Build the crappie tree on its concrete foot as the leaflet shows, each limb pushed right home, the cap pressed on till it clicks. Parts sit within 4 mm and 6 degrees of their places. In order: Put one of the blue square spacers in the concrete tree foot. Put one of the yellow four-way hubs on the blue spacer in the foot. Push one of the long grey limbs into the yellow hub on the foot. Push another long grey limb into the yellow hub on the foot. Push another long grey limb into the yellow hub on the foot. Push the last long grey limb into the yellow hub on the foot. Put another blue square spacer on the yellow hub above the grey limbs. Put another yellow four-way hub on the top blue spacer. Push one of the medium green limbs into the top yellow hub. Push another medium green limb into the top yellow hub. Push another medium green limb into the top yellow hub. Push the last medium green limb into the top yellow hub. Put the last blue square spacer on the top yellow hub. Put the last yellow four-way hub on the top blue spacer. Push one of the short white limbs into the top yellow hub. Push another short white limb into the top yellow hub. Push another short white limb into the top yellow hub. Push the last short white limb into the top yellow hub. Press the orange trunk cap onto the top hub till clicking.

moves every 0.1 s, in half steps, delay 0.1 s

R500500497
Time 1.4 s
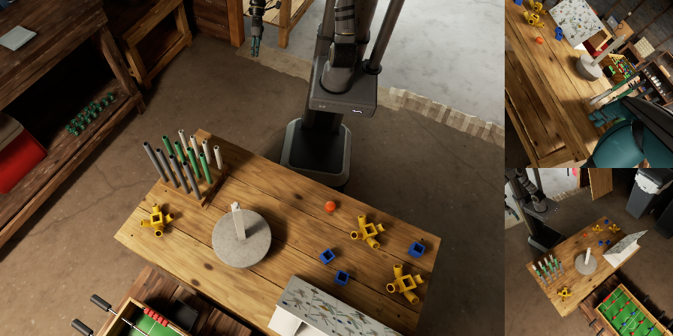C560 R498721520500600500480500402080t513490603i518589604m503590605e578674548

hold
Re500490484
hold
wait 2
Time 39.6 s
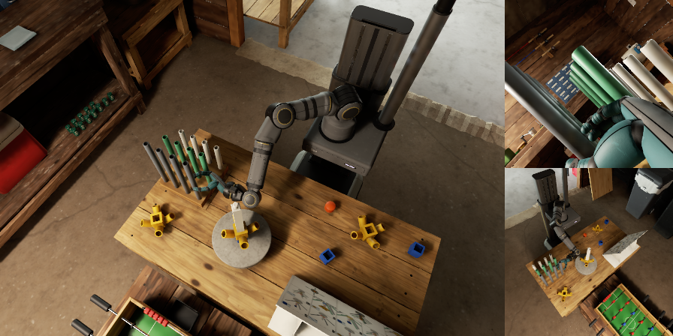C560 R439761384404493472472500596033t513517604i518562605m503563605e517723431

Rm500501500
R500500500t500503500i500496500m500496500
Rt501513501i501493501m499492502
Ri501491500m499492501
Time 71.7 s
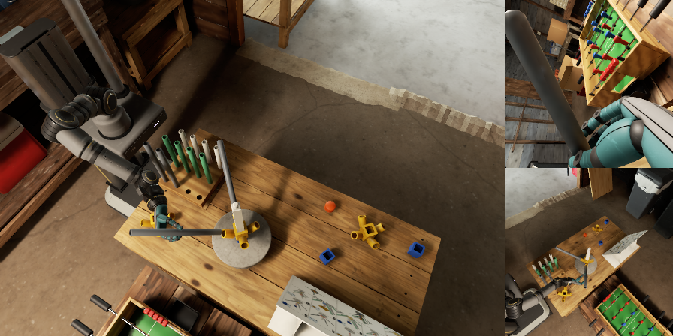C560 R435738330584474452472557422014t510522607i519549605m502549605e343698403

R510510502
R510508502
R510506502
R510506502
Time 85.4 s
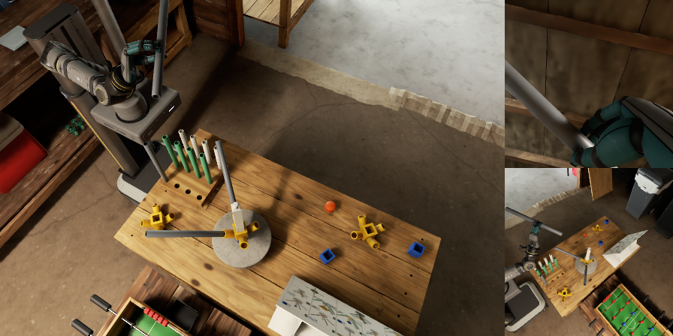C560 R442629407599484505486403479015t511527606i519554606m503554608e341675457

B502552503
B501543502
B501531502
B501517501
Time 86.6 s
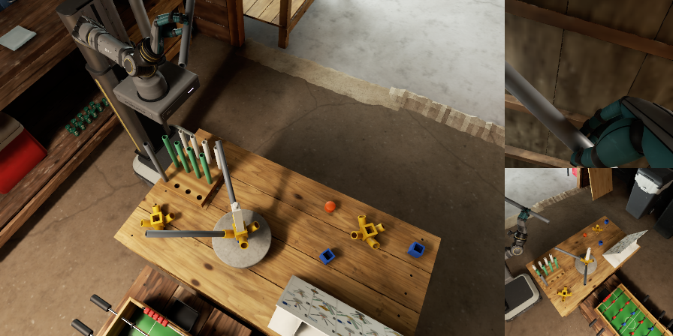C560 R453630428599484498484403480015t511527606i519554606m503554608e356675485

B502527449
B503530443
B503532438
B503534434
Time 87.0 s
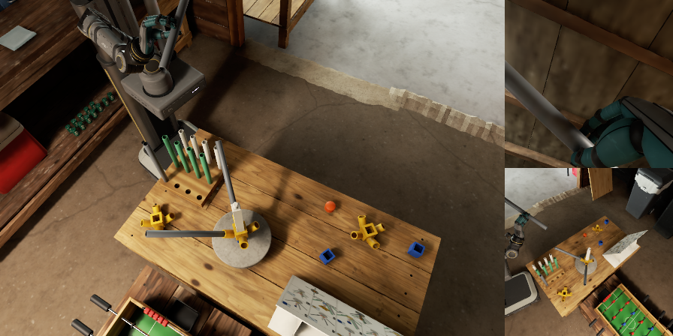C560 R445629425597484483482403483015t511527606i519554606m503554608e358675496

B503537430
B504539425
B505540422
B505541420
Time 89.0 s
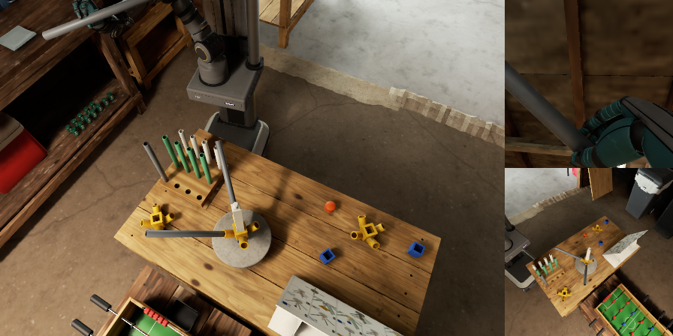C560 R388629437525484404477403510015t511527606i519554606m503554608e416675546

B502522459
B501519465
B501515471
B501511478
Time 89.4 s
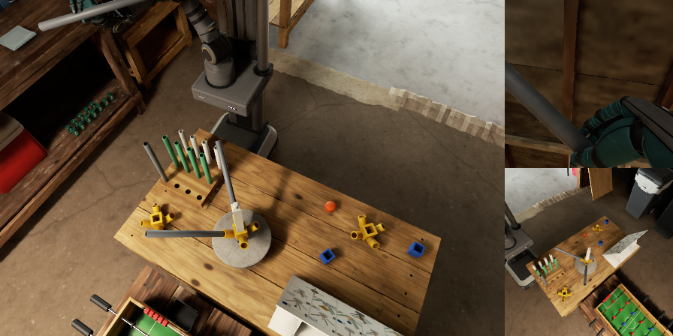C560 R384629442513484402478403512015t511527606i519554606m503554608e426675547

B501508485
B500505491
B500503497
B500507500
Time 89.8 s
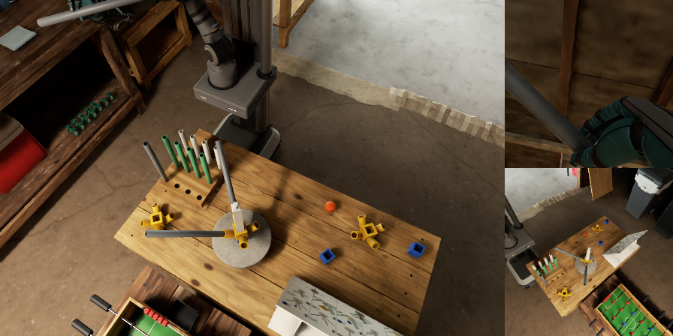C560 R382629444507484401479403514015t511527606i519554606m503554608e429675546

B501517500
B501527500
B502536500
B502545500
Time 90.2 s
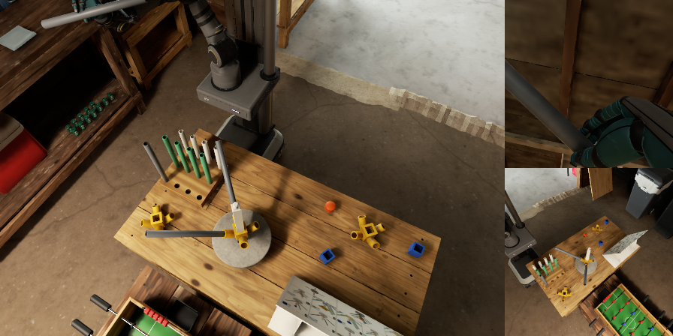C560 R385630443507484401479403514015t511527606i519554606m503554608e435675543

B503552500
B503558500
B503563500
B503566499
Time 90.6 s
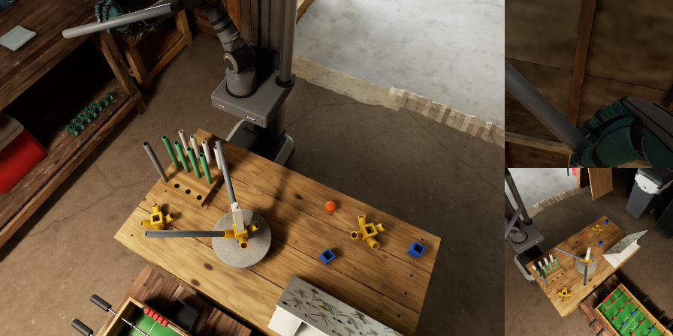C560 R403629432507484401479403514015t511527606i519554606m503554608e454675532

B504568499
B504570500
B504569500
B503567499
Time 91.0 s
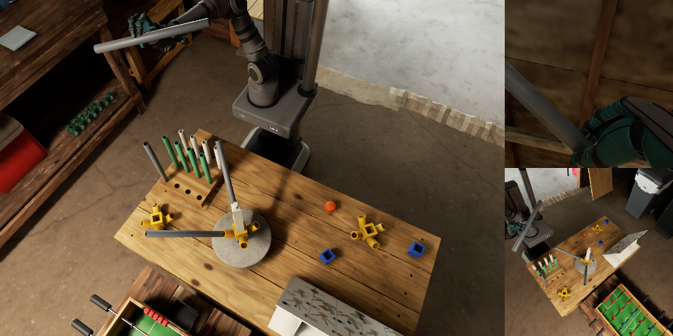C560 R430630414507484401479403514015t511527606i519554606m503554608e479675516

B503563499
B503558500
B503552500
B502545500
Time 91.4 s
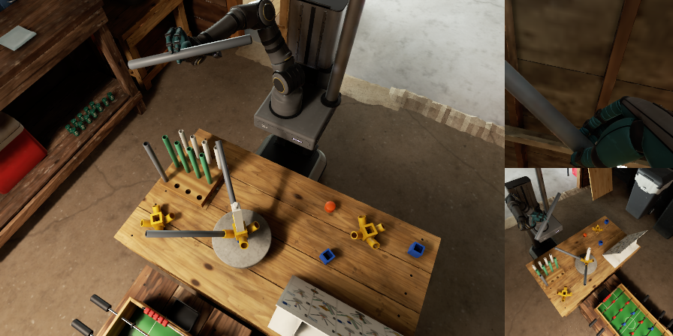C560 R452629401507484401479403514015t511527606i519554606m503554608e502675502

B502536500
B501527500
B501518499
B500509499
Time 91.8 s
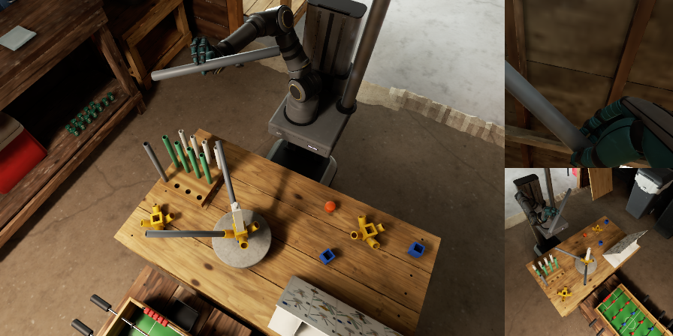C560 R467629392507484401479403514015t511527606i519554606m503554608e516675493

hold
hold
hold
hold
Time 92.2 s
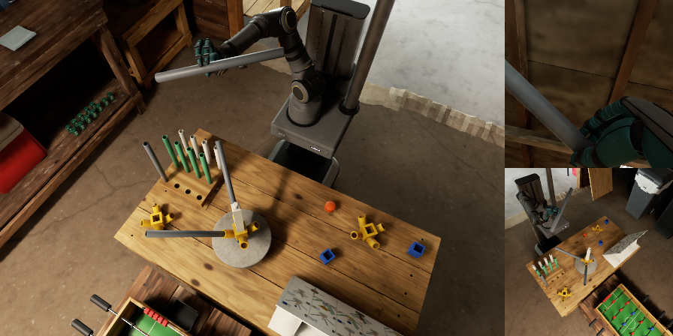C560 R470629391507484401479403514015t511527606i519554606m503554608e518675492

R524494484502506495500
R549492469506514487500
R572498440511518481500
R577510418515520476500
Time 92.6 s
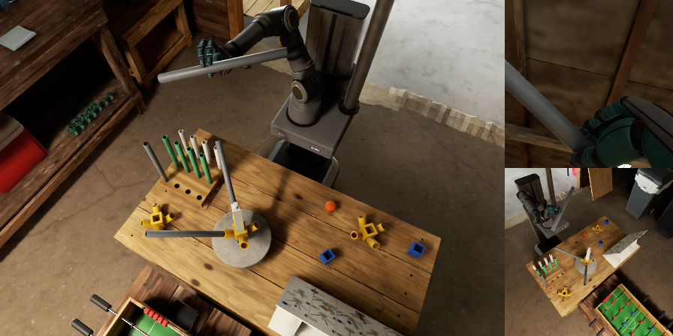C560 R473629388503485401477404514015t510527606i519554606m503554608e521674493

R574526401516520472500
R564538393516518472500
R554548391516516472500
R544554390516516474500
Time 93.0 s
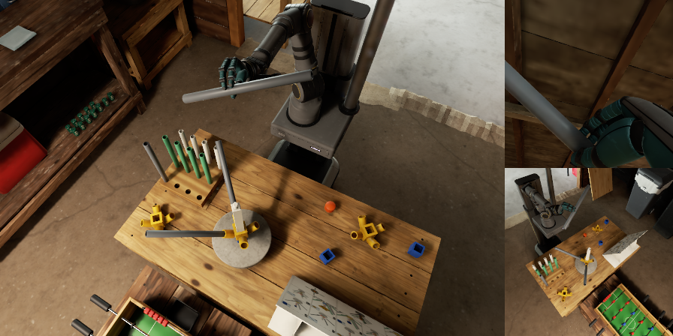C560 R484631375491493401465407510015t510527606i519554606m503554608e532668486

R538562394516516474500
R532568396516514474500
R526574400513514475500
R521578402513514475500
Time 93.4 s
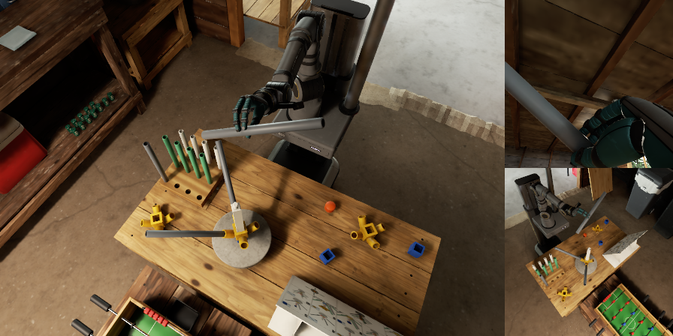C560 R493643353480507402449414504015t510527606i519554606m503554608e540666472

R518584405513514475500
R515588411513514475500
R513592416512514477500
R508594421512514477500
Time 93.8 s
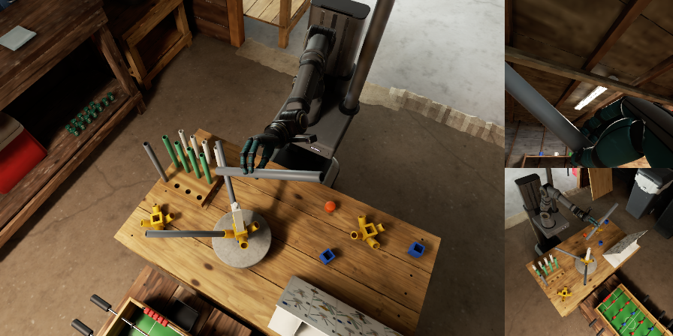C560 R496659336474519405437422502015t510527606i519554606m503554608e546668455

R505598424512514477500
R503602429512514477500
R500606435512514477500e522552420
R498610440512514477500
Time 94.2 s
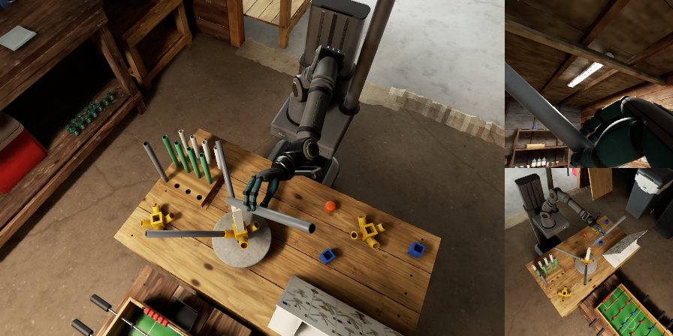C560 R497677321470530410427432502015t510527606i519554606m503554608e551675439

R495612446512514477500
R491616450511514479500
R490618454511514479500
R489618460511516479500
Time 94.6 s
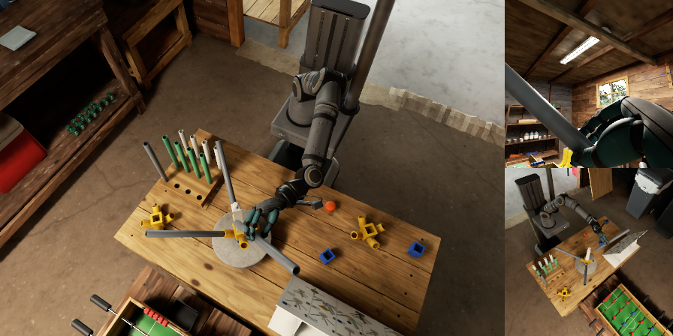C560 R497698311467541415418443504015t510527606i519554606m503554608e552685426

R487620466511516479500
R486620472511516481500
R484618476511514481500
R484612482510514482500
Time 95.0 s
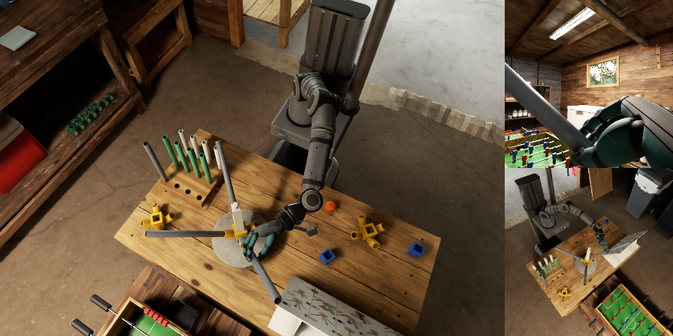C560 R495720304465551422412453509015t510527606i519554606m503554608e548697416

R486594487508512486500
R488572493507508490500
R493542497503504493500
hold
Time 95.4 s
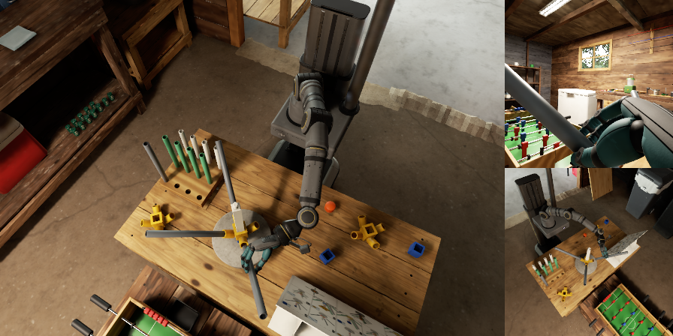C560 R492739302464559428409461514015t510527606i519554606m503554608e544710410

R497502501
hold
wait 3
R499496502
hold
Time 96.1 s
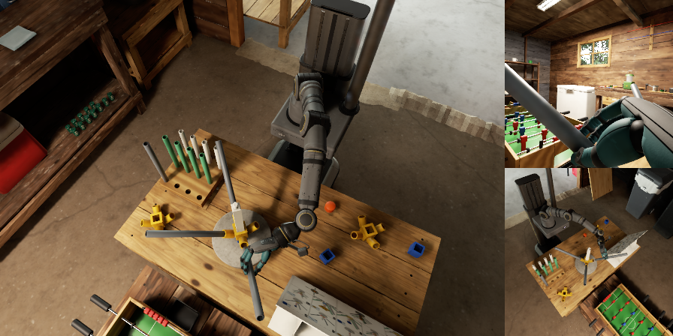C560 R492741301465560428408463514015t510527606i519554606m503554608e544711410

R499496502
hold
hold
R498504510499498502500
R496510520497498503500
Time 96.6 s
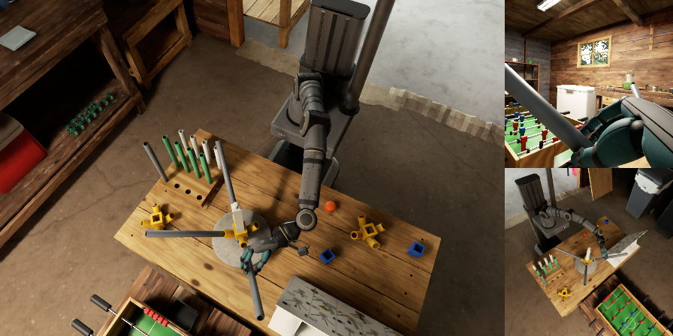C560 R492740302465560428408463514015t510527606i519554606m503554608e544711410

R495510522
R496508518e516482507
R494508513e514492504
R498506510
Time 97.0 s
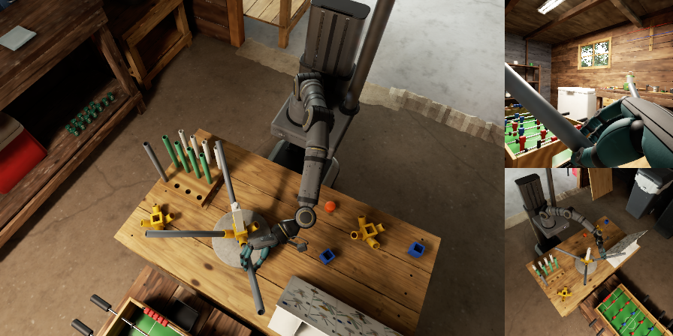C560 R491742304465558427409461514015t510527606i519554606m503554608e546707411

R495506511
R495506511
hold
R498502504
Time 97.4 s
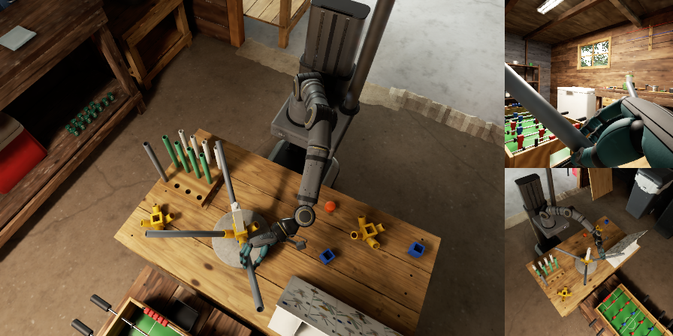C560 R491744306465558427409461514015t510527606i519554606m503554608e548706412

R499500502
hold
hold
hold
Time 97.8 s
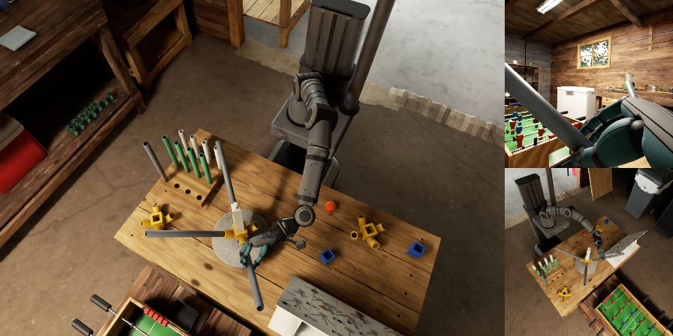C560 R491744307465558427409461514015t510527606i519554606m503554608e548705412

hold
R497506507
R495512515
R493516521
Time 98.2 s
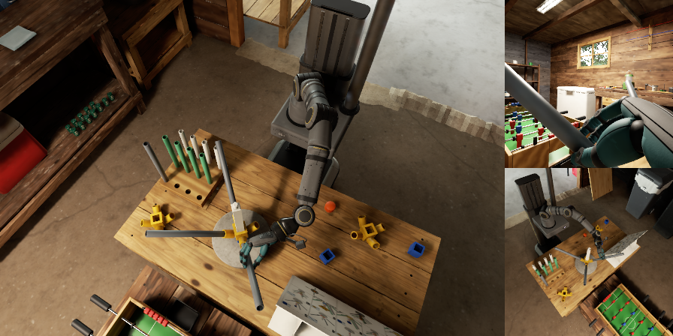C560 R491745307465558427409462514015t510527606i519554606m503554608e548705412

R492516523
R493516521
R494516519
R495512515
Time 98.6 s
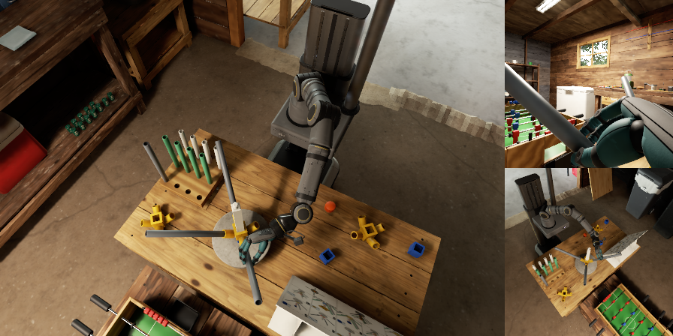C560 R490748310465558427409461514015t510527606i519554606m503554608e550703413

R496508514
hold
hold
hold
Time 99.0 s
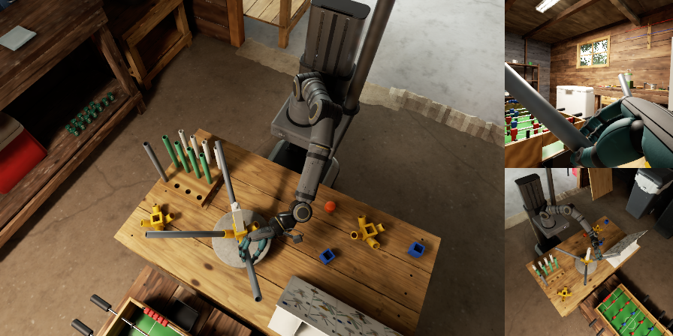C560 R490749312465558427409461513015t511527606i519554606m503554608e551702414

Rt498493499i500505500m500505500
Rt498486499i500510500m500510500
Rt499486499
Rt498483498i500510500m500510500
Rt499492499i500503500m500503499
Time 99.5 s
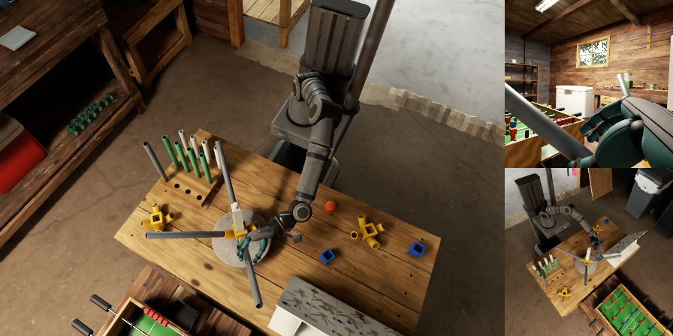C560 R489750313465558427409461514036t509515606i519563606m503563608e551702414

Rt499499499i499500499m500500498
Rt500505499
hold
Rt500504500
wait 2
R507486518
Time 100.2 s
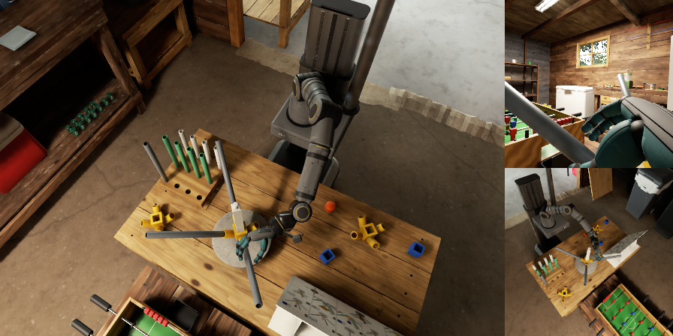C560 R489750313465558427409461514037t509514604i518564605m503564606e551702414

R516470533500498500500
R528452530501496498500
R537440514500494496500
R544420495501490494500
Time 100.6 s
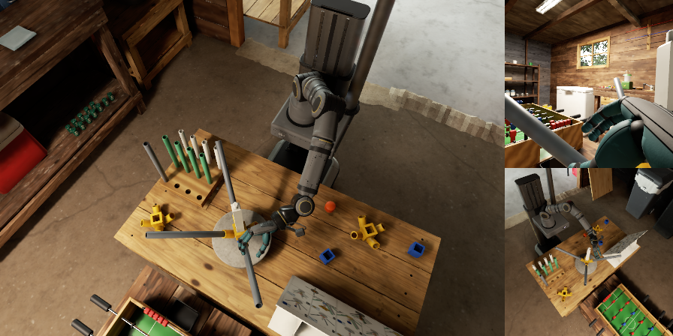C560 R492745317465558426409462513037t509515604i518564605m503564606e553696417

R541402485500486491500
R523386493500482491500
R501380507498480490500
R472386529497480492500
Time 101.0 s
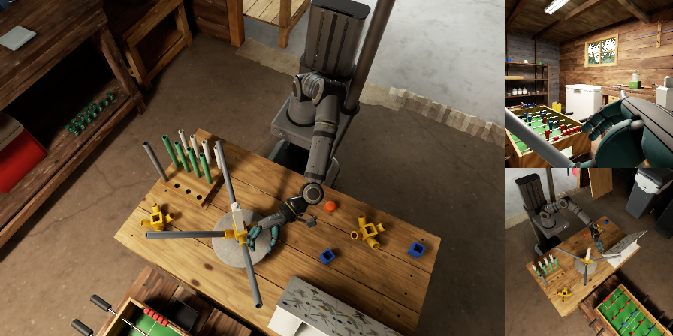C560 R499729315474559424406466505037t509515604i518564605m503564606e552688424

R446398548496482494500
R427416562496484494500
R417430571496486494500
R411444574495488496500
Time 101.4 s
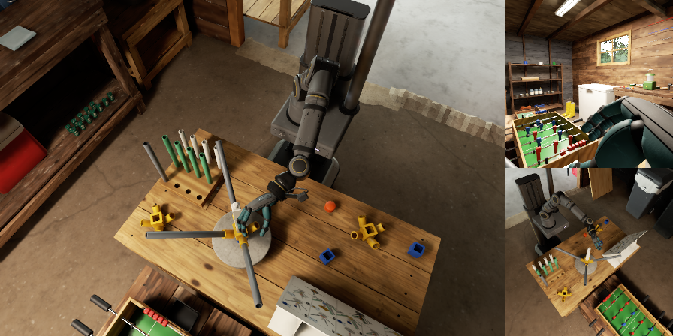C560 R493710322485559420405470495037t509515604i518564605m503564606e546677436

R407452577495488496500
R405462578495490496500
R405468576495492496500
R420478563496494498500
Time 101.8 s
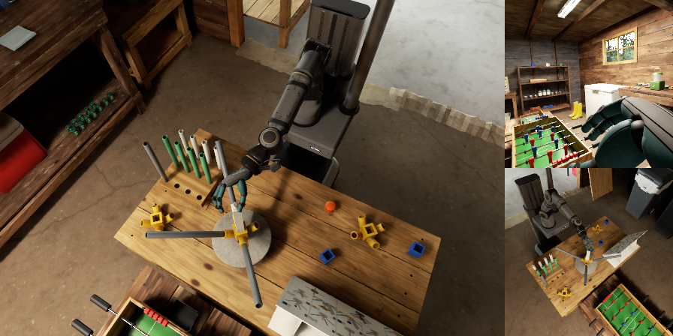C560 R477701336493556418405472489037t509515604i518564605m503564606e541671447

R439486550496496498500
R453492538499496497500e471496527
R457494534499496497500e460496531
R457492534e454498536
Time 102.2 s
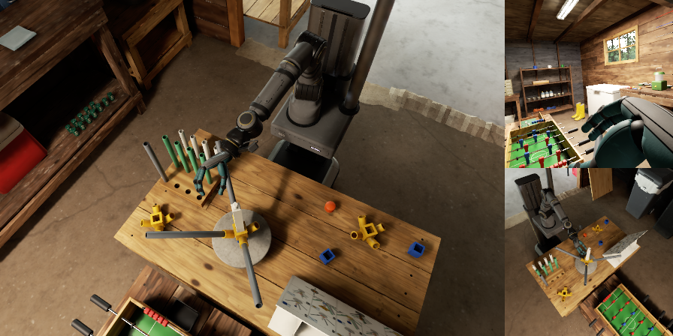C560 R465698346496555416405473486037t509515604i518564605m503564606e537669452

R457492534498496499500e455500539
R456494535e452504540
R455494537496496498500
R455494537
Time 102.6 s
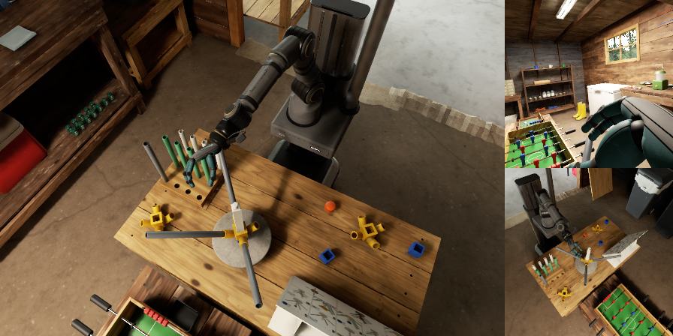C560 R458697352499554416405474485037t509515604i518564605m503564606e528669459

R443494545496496498500
R426494559497496497500
R408494575495494496500
R400492585493494497500
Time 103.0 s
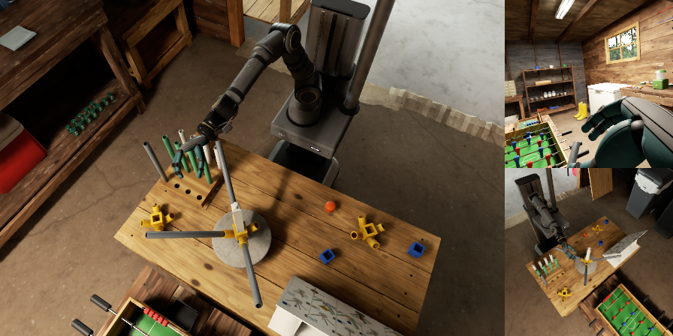C560 R448697360501553415405475483037t509515604i518564605m503564606e516673469

R399494587493494497500e398594589
R400502585493494497500e412602571
R400510583495494498500
R401518581495494496500
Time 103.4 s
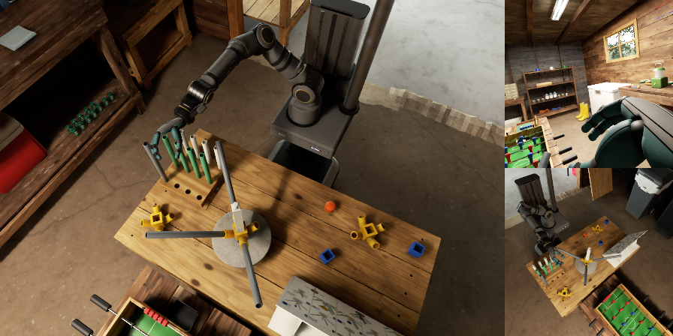C560 R431696375505550414405476481037t509515604i518564605m503564606e498688485

R404524580495496496500
R406530581496496494500
R407536582496496494500
R410542581496494494500
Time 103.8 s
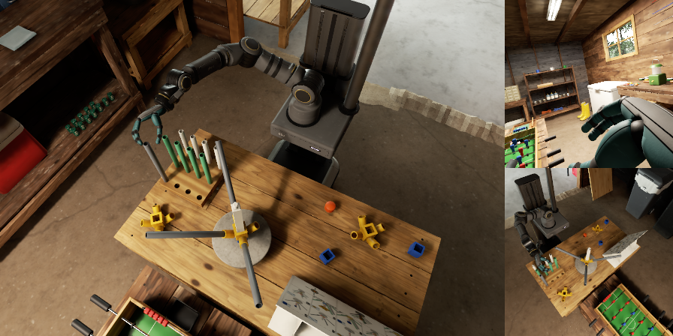C560 R413699390509547412405478479037t509515604i518564605m503564606e488706491

R414552578494496493500
R419562576495496491500
R432576571496496489500
R443590565499496488500
